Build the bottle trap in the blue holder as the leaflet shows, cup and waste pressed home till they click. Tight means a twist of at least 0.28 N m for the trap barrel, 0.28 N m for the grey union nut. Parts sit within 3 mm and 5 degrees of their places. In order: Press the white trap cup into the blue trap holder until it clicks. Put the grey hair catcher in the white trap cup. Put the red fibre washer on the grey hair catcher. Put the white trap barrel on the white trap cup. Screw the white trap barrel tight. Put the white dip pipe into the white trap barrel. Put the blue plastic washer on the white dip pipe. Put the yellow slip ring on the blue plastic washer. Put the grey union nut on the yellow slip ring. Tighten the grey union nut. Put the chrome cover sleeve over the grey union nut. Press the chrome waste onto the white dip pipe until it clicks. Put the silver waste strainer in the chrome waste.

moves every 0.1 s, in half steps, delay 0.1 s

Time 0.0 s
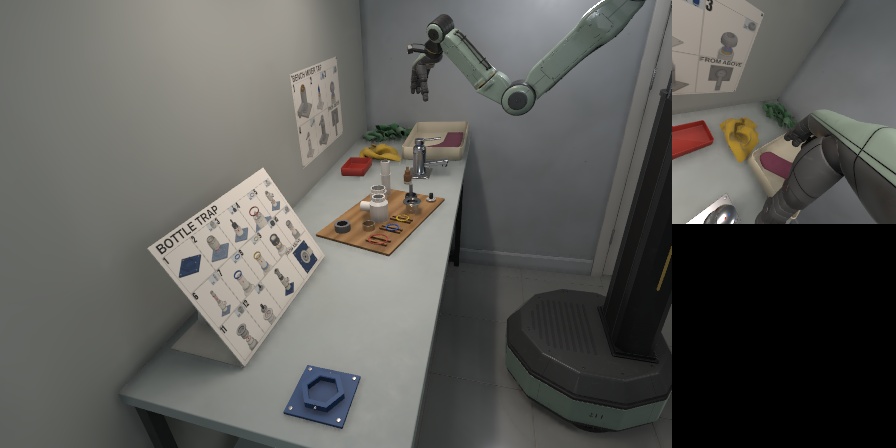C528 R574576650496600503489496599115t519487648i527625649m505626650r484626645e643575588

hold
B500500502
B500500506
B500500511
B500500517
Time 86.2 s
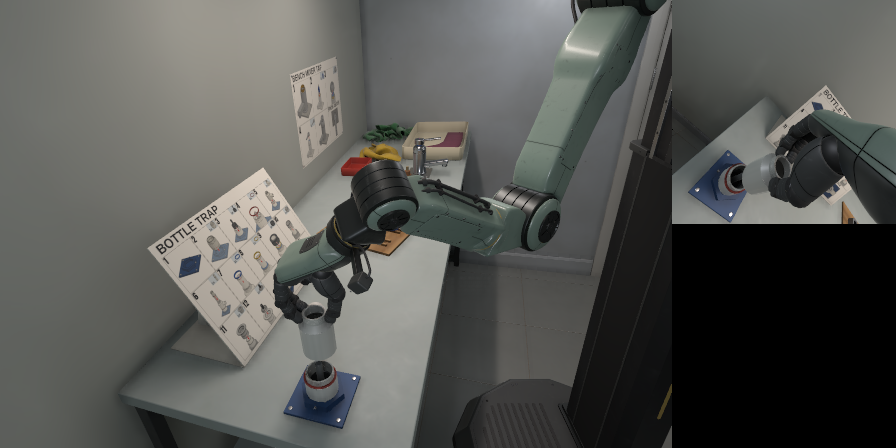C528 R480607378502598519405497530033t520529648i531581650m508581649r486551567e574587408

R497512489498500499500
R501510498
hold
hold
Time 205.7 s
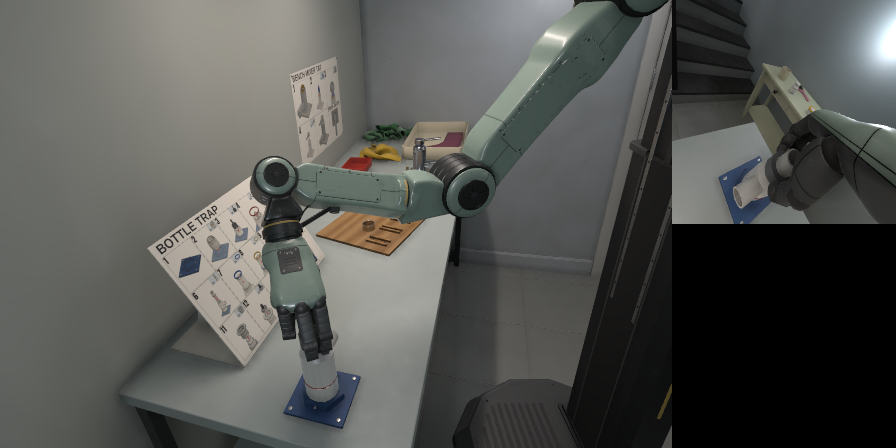C528 R479616377501600500513500401044t519524648i531587650m508587649r486548576e550575423

R502500501499584502500t502511498r500500497
R502500501500582500500t502509499i499495499m500495499r500500497
R500500500500578500500t502507499i500496499m500496499r500501497
R501500498499574502500t502505499r500501497
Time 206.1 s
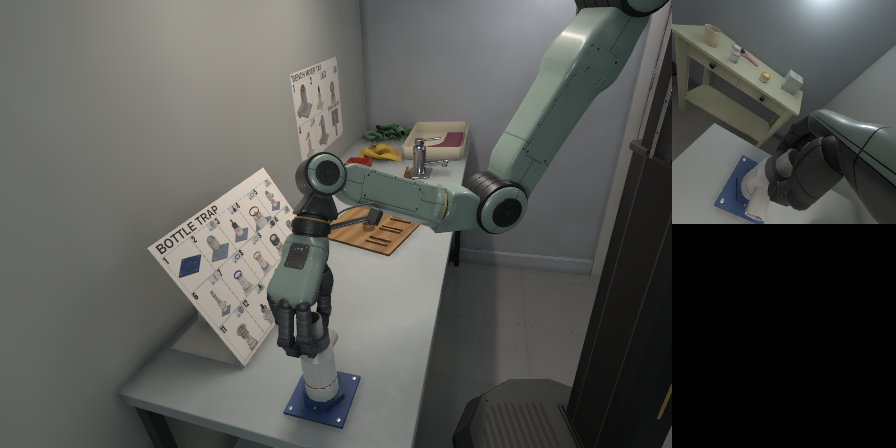C528 R479616377501600500451500413044t519524648i531587650m508588650r486548573e566586425

R502500501501572503500r500501497
R502500501502572501500i499497500r500501498
R503500499502570501500t501507499i499496500r500501498
R503500499502570501500t501508499i499495499m499495499r500502499
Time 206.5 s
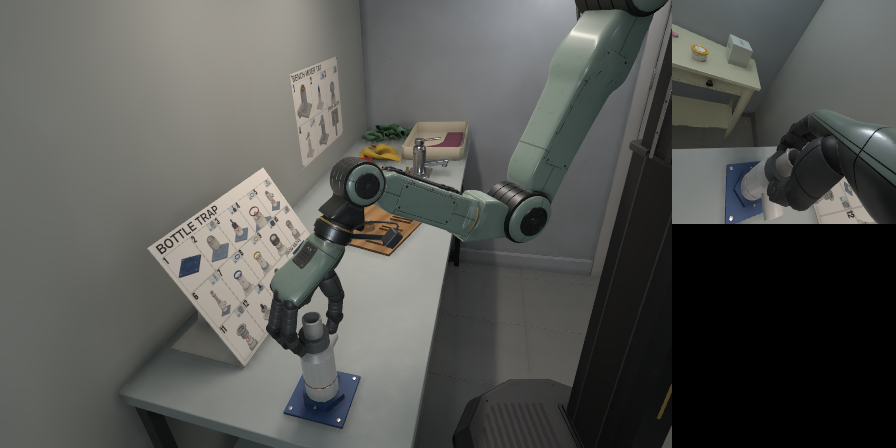C528 R479616377501600499412500452045t520524648i531588650m509588650r486550569e577591423

R500500500502572501500i499495499r500501499
R500500500502572501500t501507499r500501499
R501500498502572501500m500496499
R500500500502572501500
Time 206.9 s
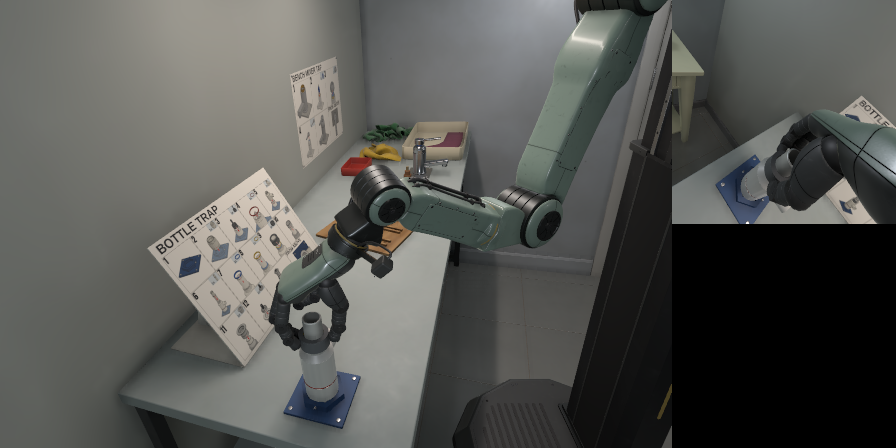C528 R479616376500600499400500505044t520524648i531587650m508587650r486552568e580592418

R502500501502574501500
R500498500503578499500
R500498500503580499500
R500500500501582498500
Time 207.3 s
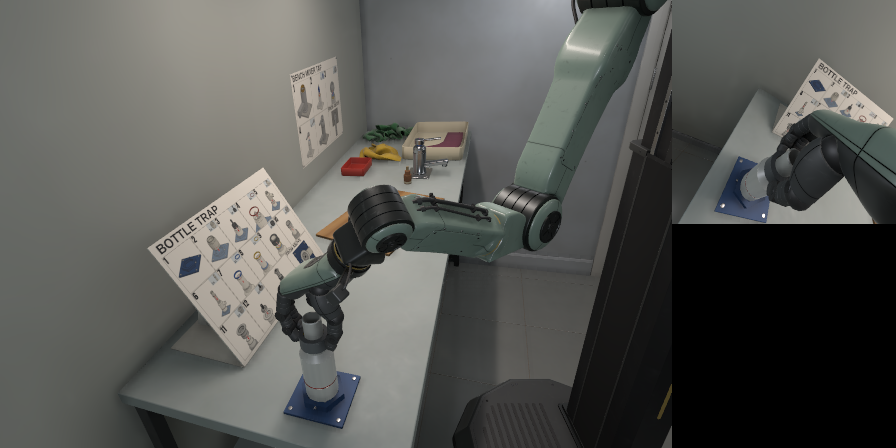C528 R479616376500600500420500560044t520524648i531587650m508587650r486552568e575587410

R500498500501574498500
R502498501502542501500
Rt499507499
hold
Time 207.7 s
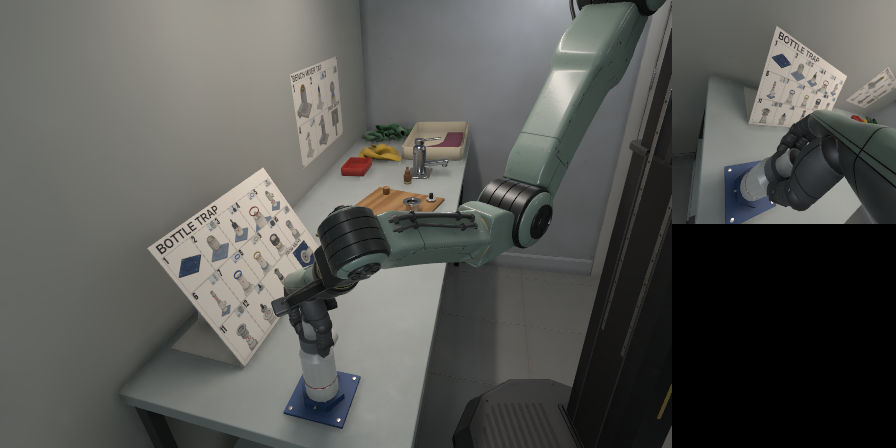C528 R479616376499600500452499588044t520524648i531587650m508587650r486552568e566580401

hold
Rt500504500i500497500m500498500
R500498500501496498500t500501500i500499500m500499500
R500498500501484498500t500499500i500501500m500501500
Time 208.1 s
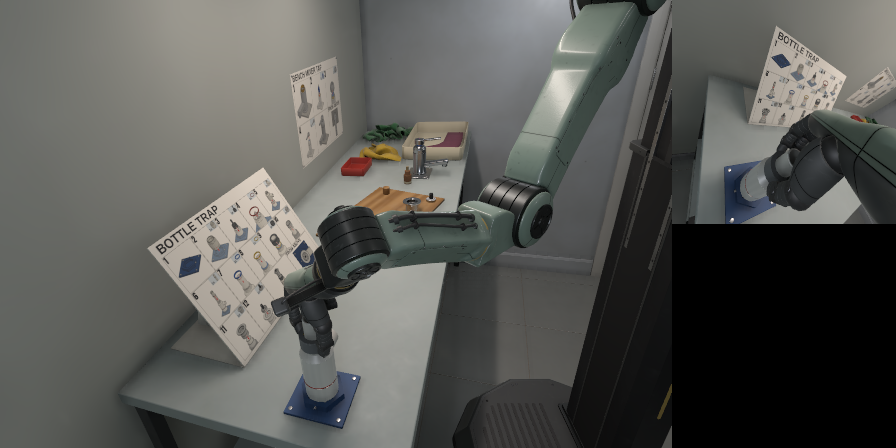C528 R479616376499600501451499587045t520523649i531587650m508587650r486552568e566579401

R500500500500468500500
R502500501497446501500t500499500i500501500m500501500
R502500501498426499500i500501500m500501500
R502500501500418500500t500496500i500504500m500504500
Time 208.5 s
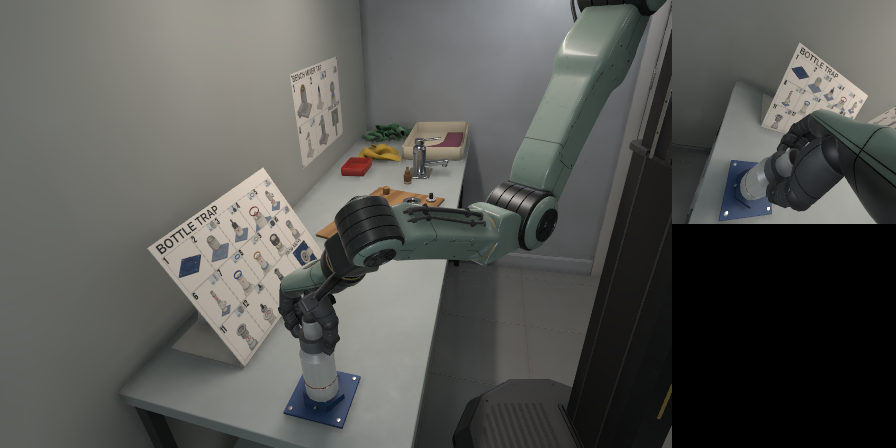C528 R479616376500600500426500567048t520522649i531589650m508589650r486552568e570584405

R500500500499418502500t500497500i500504500
R499500502497422501500m500503500r500499501
R500500500497424501500t499499500m500502500r500498506
R500500500497426501500
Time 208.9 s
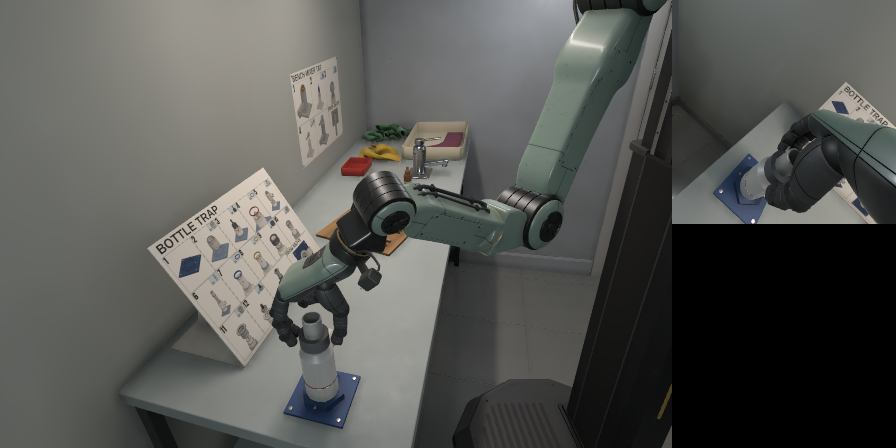C528 R479616376500600500401500512055t520519649i531593650m508593650r486551568e579591415

R499500502498428499500r500499507
R499502502498430499500r500499506
R500500500498430499500r500499505
R498500499498430499500
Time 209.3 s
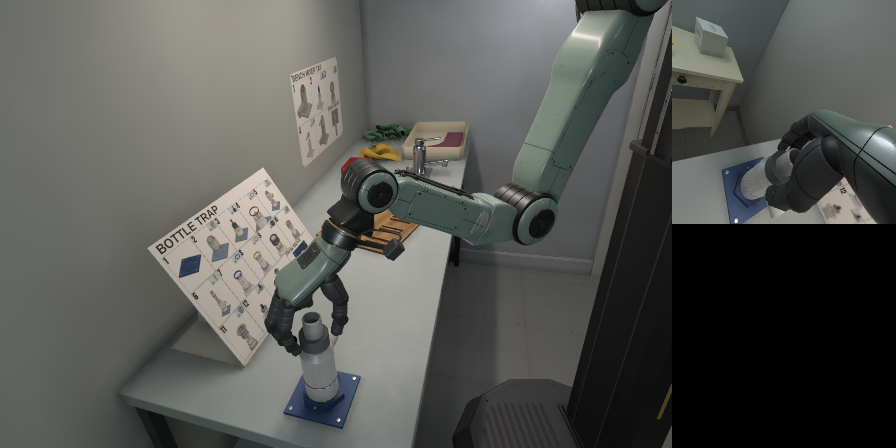C528 R479616377500600500409500458056t520519649i531593650m508594650r487549578e579592422

R498500499498428499500
R500500500498426499500r500500501
R499500502498424499500
R499500502499422497500
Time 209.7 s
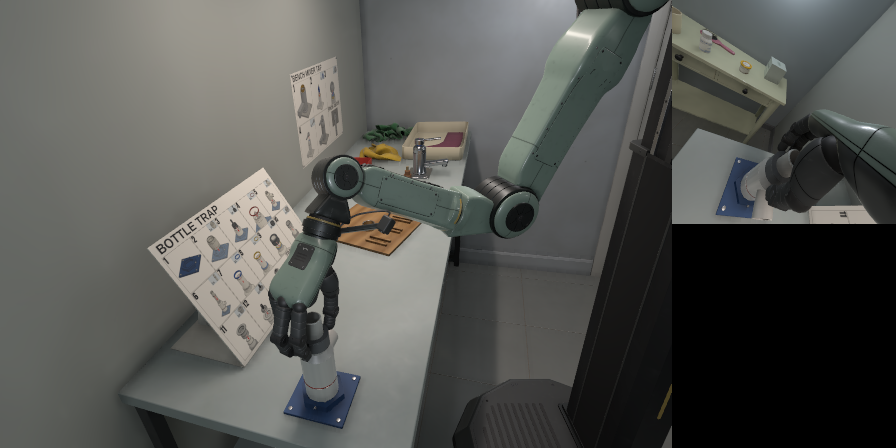C528 R479616376499600500446500416056t520519649i531593650m508594650r486549580e571589425

R498498499499420497500
R498498499501418498500
R500500500501416498500
R500498500499416497500
